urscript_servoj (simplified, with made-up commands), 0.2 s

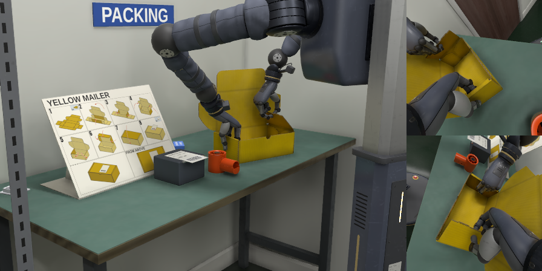R joints 104 7 -142 88 -52 30 146, 488 -47 127, -4 -37 -93, 6 93 -37, 0, tips 15 34 109, 20 48 108, 7 45 63, -10 43 56, -22 42 51. L joints 74 45 -115 94 103 -28 -53, 460 155 47, 5 7 -100, -7 99 7, 3, tips 17 -35 124, 23 -54 122, 7 -53 122, -10 -43 54, -22 -42 51. Torso joints 760. Base. Camera -991 973 486, 87 -43 -23, -44 -90 0
right: servoj([1.8225, 0.1300, -2.4823, 1.5332, -0.9143, 0.5168, 2.5451])
right: rq_move(255)
right: set_thumb([0.015, 0.034, 0.109])
right: set_index([0.020, 0.048, 0.108])
right: set_middle([0.007, 0.045, 0.063])
right: set_ring([-0.010, 0.043, 0.056])
right: set_little([-0.022, 0.042, 0.051])
left: servoj([1.2990, 0.7878, -2.0056, 1.6415, 1.7968, -0.4917, -0.9269])
left: rq_move(247)
left: set_thumb([0.017, -0.035, 0.124])
left: set_index([0.023, -0.054, 0.122])
left: set_middle([0.007, -0.053, 0.122])
left: set_ring([-0.010, -0.043, 0.054])
left: set_little([-0.022, -0.042, 0.051])
set_torso([0.760])
set_base([0.000, 0.000, 0.0000])

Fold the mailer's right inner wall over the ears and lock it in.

right: servoj([1.7775, 0.3507, -2.3863, 1.5842, -0.9624, 0.5272, 2.4341])
right: set_thumb([0.021, 0.057, 0.089])
right: set_index([0.026, 0.027, 0.088])
right: set_ring([-0.011, 0.043, 0.055])
right: set_little([-0.021, 0.041, 0.051])
left: servoj([1.2452, 0.7745, -1.9871, 1.5878, 1.8481, -0.4952, -0.9950])
left: rq_move(254)
left: set_thumb([0.021, -0.076, 0.100])
left: set_index([0.021, -0.042, 0.117])
left: set_middle([0.005, -0.042, 0.116])
left: set_ring([-0.010, -0.043, 0.056])
